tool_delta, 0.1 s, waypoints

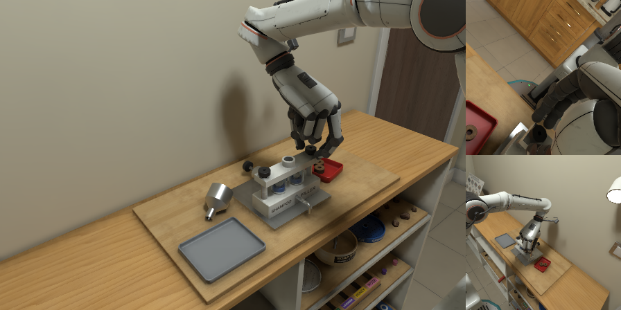R 169 430 737, 0 100 0, 77 1 -64, 33, tips 21 39 177, 34 92 178, 9 94 178, -14 59 83, -31 57 75. Base. Camera 577, -2 52 85, 100 4 0

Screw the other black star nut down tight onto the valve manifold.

R500500500499499424502t500499500i500502499m500500500r500499507l500499504 B501501500
